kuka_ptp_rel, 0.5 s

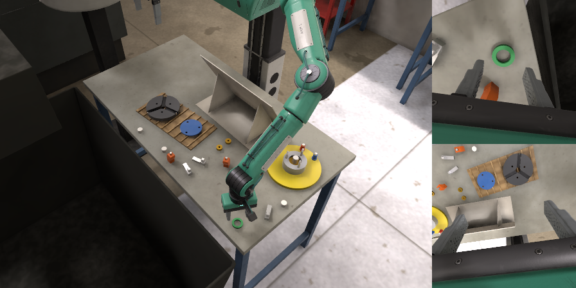R joints 90 16 -69 102 -85 111 -93, 502 5 1400, 0 0 -100, 0 -100 0, 110. L joints 61 54 -98 54 95 -55 -119, 597 584 924, 0 0 -100, 87 -48 0, 56. Torso joints 910. Base. Camera 1043 1001 2023, -42 -50 -76, -76 65 -1

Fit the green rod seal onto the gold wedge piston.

R: PTP_REL {A1 -0.03, A2 0.01, A3 -0.02, A4 -0.15, A5 -0.05, A6 -0.01, A7 -0.17}
L: PTP_REL {A1 0.43, A2 -1.06, A3 -1.76, A4 -1.70, A5 1.99, A6 0.64, A7 -1.12}
